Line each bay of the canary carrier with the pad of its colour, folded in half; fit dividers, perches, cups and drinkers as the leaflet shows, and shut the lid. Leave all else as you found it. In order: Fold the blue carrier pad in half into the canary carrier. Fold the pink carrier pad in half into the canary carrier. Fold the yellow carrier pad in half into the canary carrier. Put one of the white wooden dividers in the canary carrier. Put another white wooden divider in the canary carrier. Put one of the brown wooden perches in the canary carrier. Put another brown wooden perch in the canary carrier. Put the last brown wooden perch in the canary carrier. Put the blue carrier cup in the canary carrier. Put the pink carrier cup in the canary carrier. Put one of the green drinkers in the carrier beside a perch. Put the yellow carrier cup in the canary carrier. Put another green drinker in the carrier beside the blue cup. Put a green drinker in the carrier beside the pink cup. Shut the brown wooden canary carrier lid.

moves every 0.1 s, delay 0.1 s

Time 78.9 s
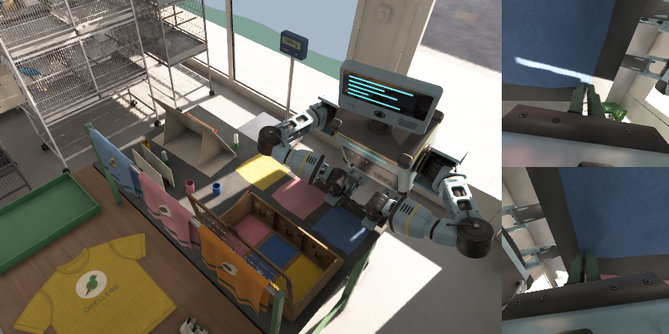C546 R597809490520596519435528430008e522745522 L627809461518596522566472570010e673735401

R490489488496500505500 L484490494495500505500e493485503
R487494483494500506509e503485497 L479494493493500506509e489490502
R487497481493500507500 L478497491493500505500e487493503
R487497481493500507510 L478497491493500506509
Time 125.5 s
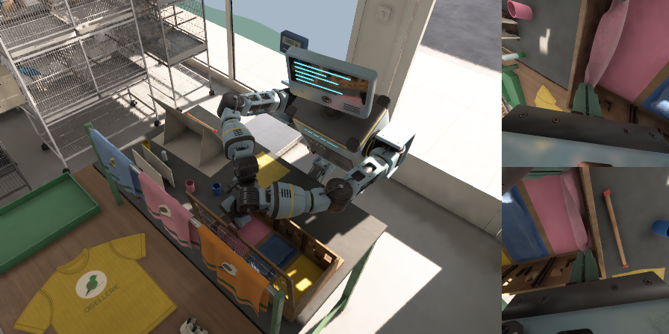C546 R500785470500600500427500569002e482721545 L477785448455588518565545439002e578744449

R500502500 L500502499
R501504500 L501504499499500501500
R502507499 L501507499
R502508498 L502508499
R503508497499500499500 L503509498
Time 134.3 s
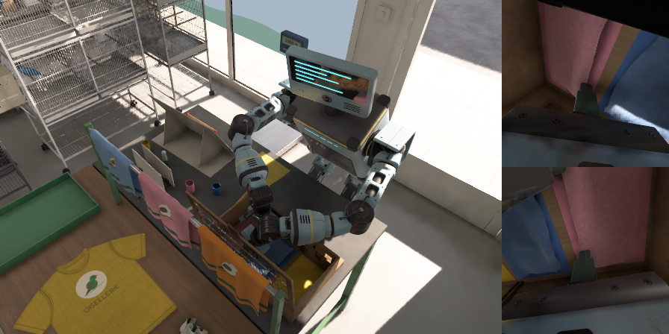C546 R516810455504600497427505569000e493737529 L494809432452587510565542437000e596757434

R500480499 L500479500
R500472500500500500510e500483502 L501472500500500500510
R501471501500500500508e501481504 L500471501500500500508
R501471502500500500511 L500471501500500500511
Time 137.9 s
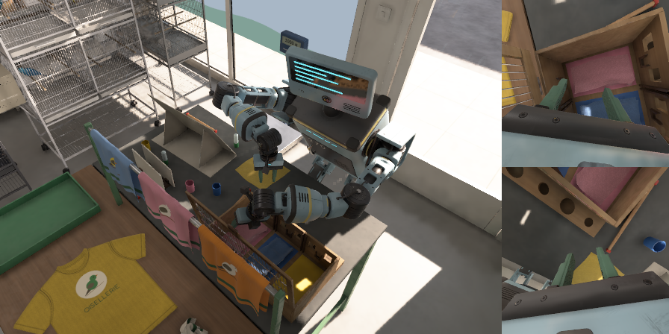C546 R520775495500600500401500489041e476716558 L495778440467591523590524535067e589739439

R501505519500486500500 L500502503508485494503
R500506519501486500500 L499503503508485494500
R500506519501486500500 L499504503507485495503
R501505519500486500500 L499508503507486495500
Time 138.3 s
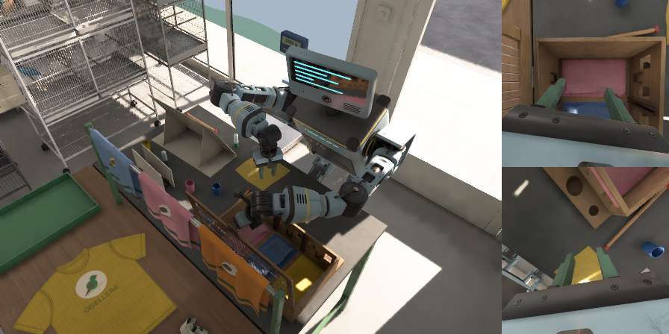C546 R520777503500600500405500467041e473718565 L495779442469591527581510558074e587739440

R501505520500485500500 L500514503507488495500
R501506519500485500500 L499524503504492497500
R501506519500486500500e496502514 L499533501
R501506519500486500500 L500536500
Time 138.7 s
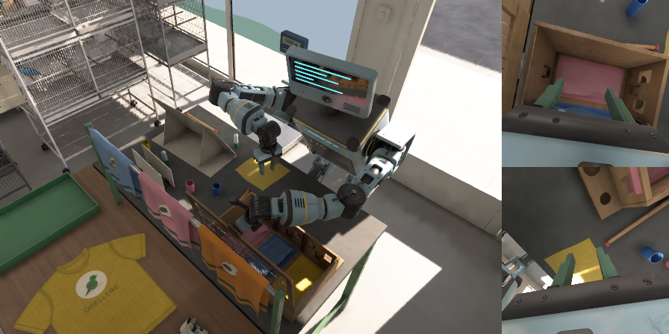C546 R521780512500600500415500447041e471721571 L494786443470591530569500572077e587742440

R501505518500487500500 L500534501
R500504515500490500500 L499527501
R500503510501493500500 L499520500e499506501
R500501505501496500500 L500514499
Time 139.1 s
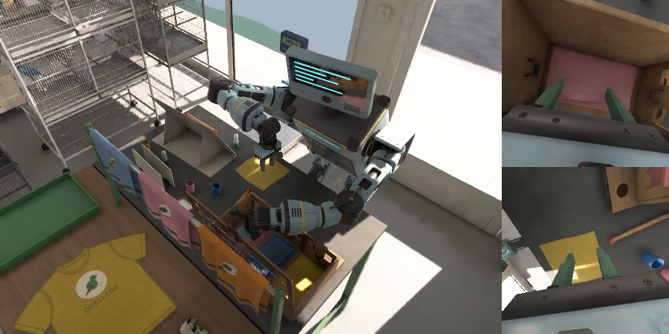C546 R521782519500600500427500432041e469722577 L494800443470591530569500572077e587750440

R500500501 L501510499
L502510498
L503509498
L504506496
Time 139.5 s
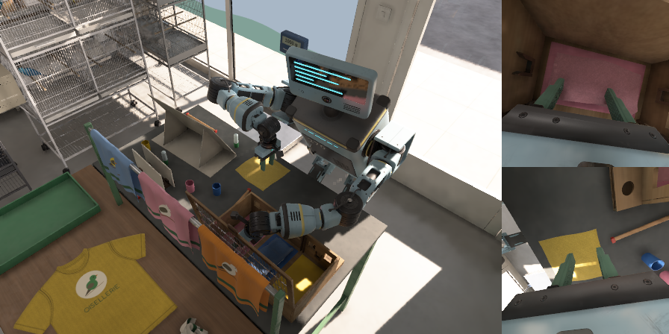C546 R521782521500600500429500429041e468723577 L495805443470591529569500572077e587752440

L505504495
L505503495
L504503495
L505504496
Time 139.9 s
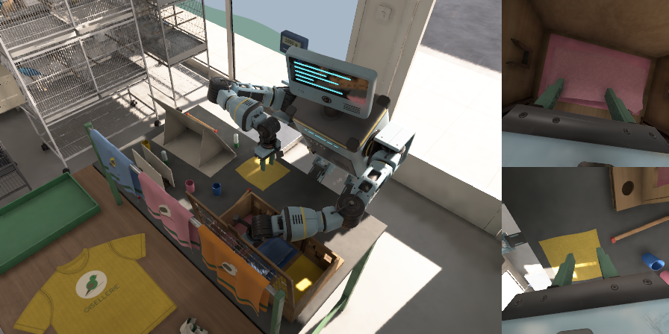C546 R521782521500600501429500429041e468723577 L497808441470591529569500572077e589754439

L505504496
L505504495
L504503495
L503503497
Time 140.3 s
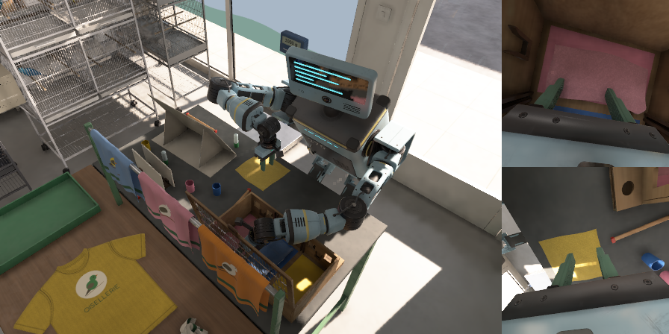C546 R521782521500600501429500429041e468723577 L499809439470591529569500572077e591755438

L502504498
hold
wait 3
L501503499
L500502500
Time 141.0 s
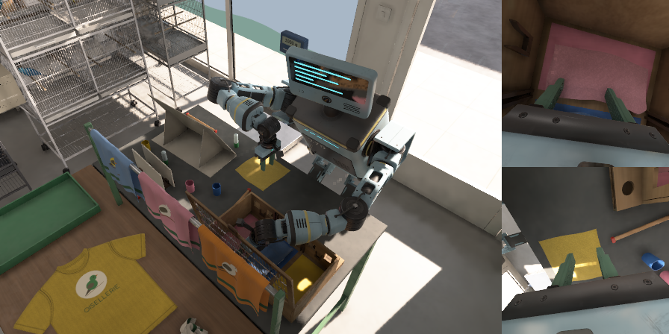C546 R521782521500600501429500429041e468723577 L499809439469590530569500572077e592755437

L499502501500499499500
L498503502
L497503503500499500500
L496502504
L496502505500499499500
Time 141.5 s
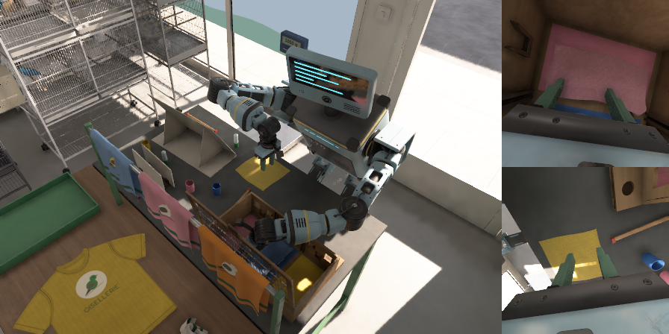C546 R521782521500600501429500429041e468723577 L499809439469590529568500573077e591755437

L495502505500499499500
L496502504
L497502503500499500500
L498502503
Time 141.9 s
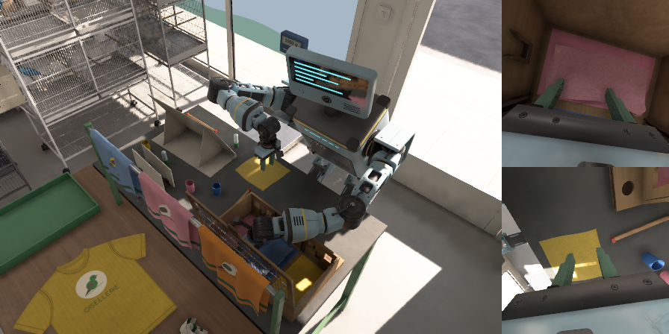C546 R521782521500600501429500429041e468723577 L497809440469591528567500574077e590755439

hold
hold
hold
L499493501
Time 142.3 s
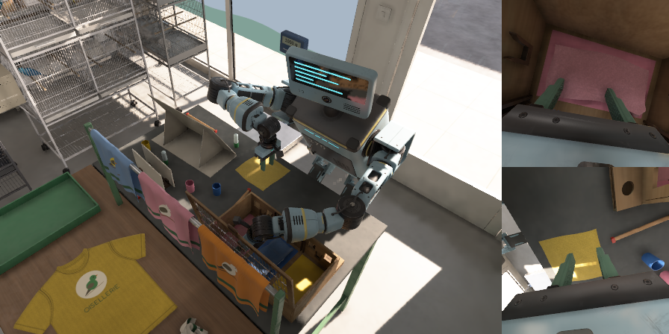C546 R521782521500600501429500429041e468723577 L496809441468591528567500574077e590755439

L499482501
L500470501
L502463501500500499497e501478498
L504460503499500498500e501473498
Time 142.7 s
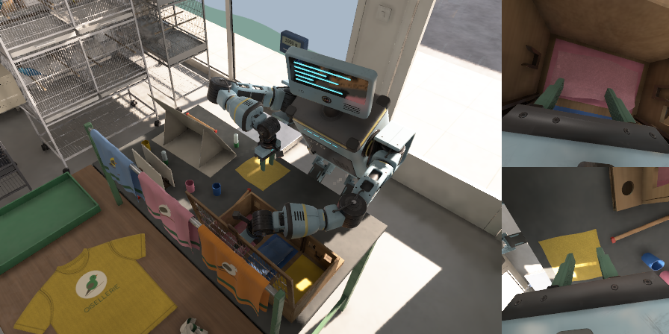C546 R521782521500600501429500429041e468723577 L496800441469591528567500574077e590751438

L506461506498501497494
L508462508497501496500
L510463509496501496495
L513466512495501495500
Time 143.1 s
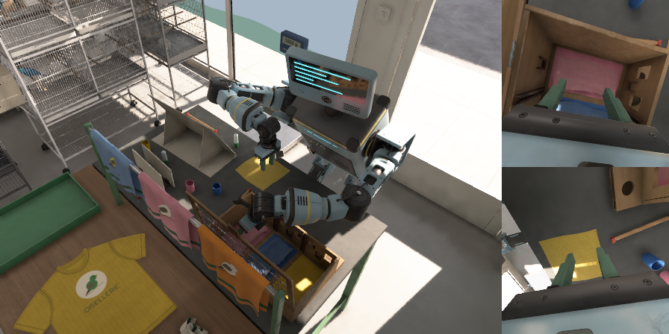C546 R521782521500600501429500429041e468723577 L499783444473593525567500574064e590740438

L516471516495501495495
L520481522496501495500e508482497
L524491527496501495495e511484495
L526497529495501495500
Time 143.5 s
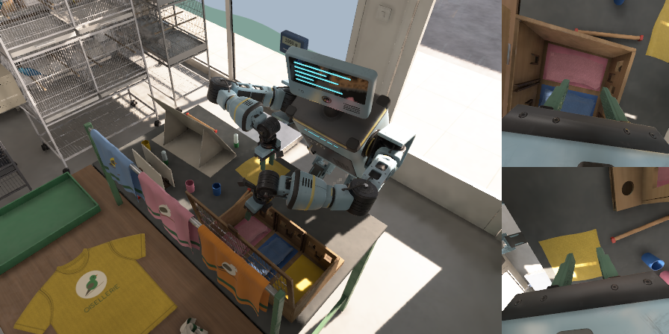C546 R521782521500600501429500429041e468723577 L507772452481596518568500573054e593731437

L525498530495502495495
L525497530496502495500
L526497531496501495496
L526498531495501494500e503487502
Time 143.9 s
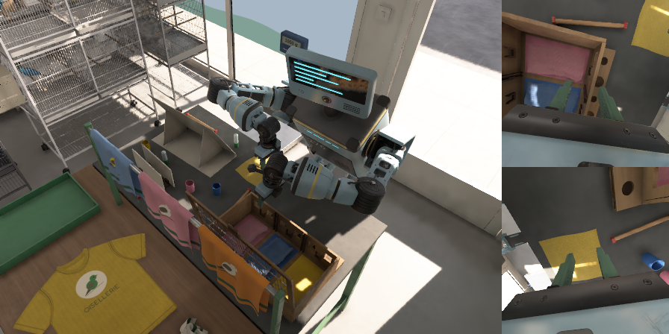C546 R521782521500600501429500429041e468723577 L518771466488599511570500571045e597727435

L525501530496501495500
L524506529497501496500
L525512529498500496497
L524515529498500497500
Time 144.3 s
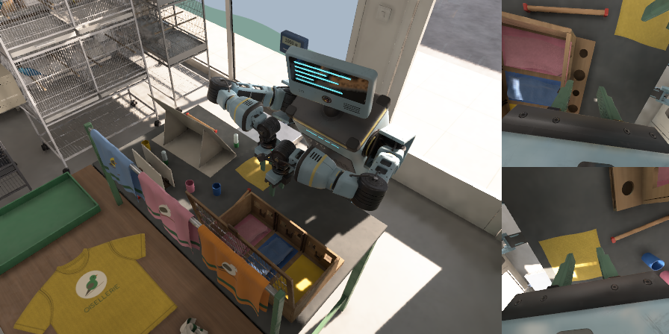C546 R521782521500600501429500429041e468723577 L530772479494600505571500571042e598723436

L523516528498500497500e497499502
L522516528498500497500e496497503
L522515527498500498500e493499505
L517512522498500498500e493500504
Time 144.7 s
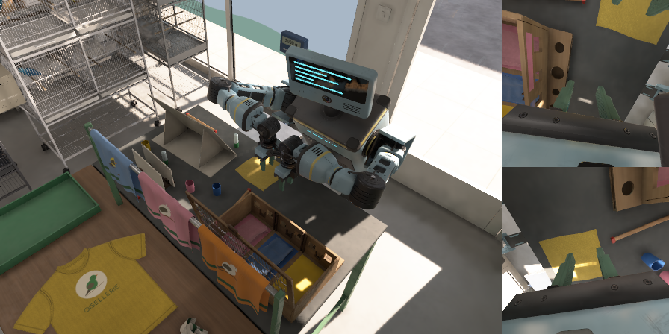C546 R521782521500600501429500429041e468723577 L539778490498600502571500571042e597723437

L512508515e494498505
L506504507e498501501
Le500500500
L500500500
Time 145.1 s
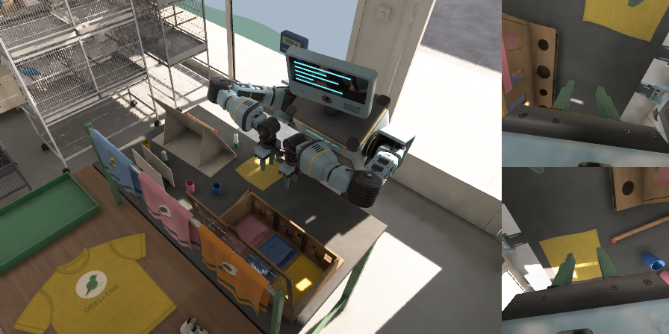C546 R521782521500600501429500429041e468723577 L545782497500600500571500571042e595723438

hold
hold
B499497500
B496490500
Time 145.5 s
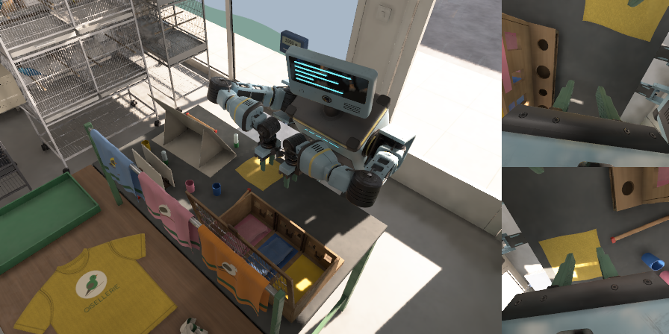C546 R521782521500600501429500429041e468722577 L545782497500600500571500571042e595722438

B494483500
B492477500
B490472500
B488469500
